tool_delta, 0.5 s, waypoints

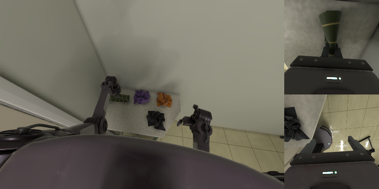R 319 693 175, 0 100 0, 99 0 -15, 110. L -222 747 457, 4 100 -5, 16 4 99, 16. Base. Head 9 57. Camera 1598, 0 84 54, 100 0 0

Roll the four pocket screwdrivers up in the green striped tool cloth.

R500500500 L501520508496502500492 B500500500
